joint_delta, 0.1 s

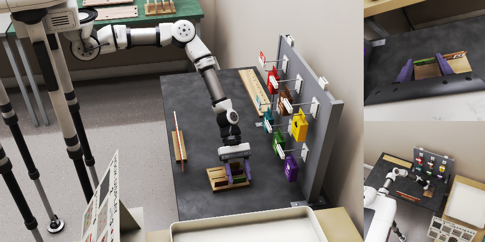R joints 2 92 137 81 -30 15 120, 684 -447 760, -6 -77 -64, -100 8 0, 58. Torso joints 683. Base. Camera 289 -1301 1769, 17 76 -62, 97 -26 -5

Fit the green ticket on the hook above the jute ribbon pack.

R500500500501500500499493
